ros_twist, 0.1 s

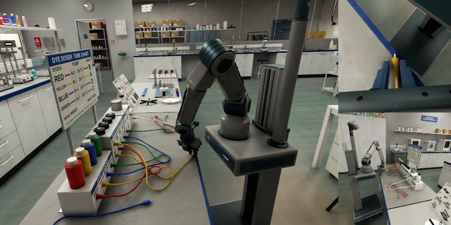R 272 -27 24, -33 -31 -89, -68 73 0, 19. Base. Camera 581 835 599, -20 -91 -35, -97 22 -3

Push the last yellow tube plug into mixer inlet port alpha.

twist: {linear: {x: 0.021, y: -0.015, z: -0.013}, angular: {x: 0.00, y: 0.00, z: 0.00}}
gripper: {position: 0.019}
cmd_vel: {linear: {x: 0.000, y: 0.000}, angular: {z: 0.00}}
